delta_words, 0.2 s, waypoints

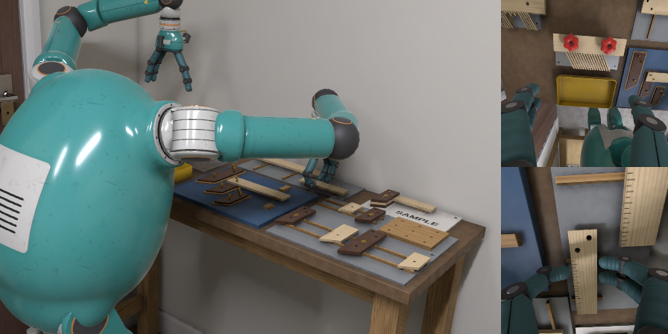R 222 637 1646, 0 100 1, 62 -1 78, 37, tips 0 -28 129, 12 26 131, -12 26 131. L -210 403 1793, 0 100 0, 79 0 -61, 126, tips 0 75 145, 12 -74 147, -12 -74 147. Base. Camera 640, 2 34 94, 100 -5 0

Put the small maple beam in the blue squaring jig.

R right 0 close 12t500510500i500495500m500495500 L right 0
